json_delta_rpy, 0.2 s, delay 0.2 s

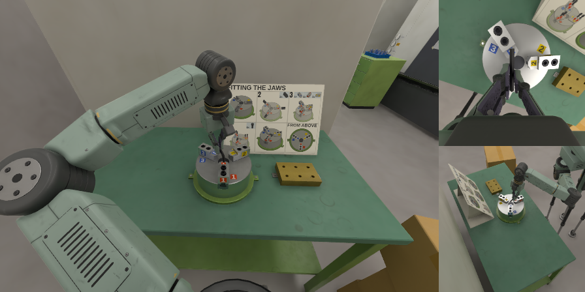R 655 123 188, 17 2 -99, 60 -79 9, 7. Base. Camera 240 20 528, 76 18 -63, 23 -97 0

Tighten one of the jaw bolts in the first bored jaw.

{"arm": {"position": {"x": -4.6, "y": -0.2, "z": -3.8}, "grip": 0.00}}
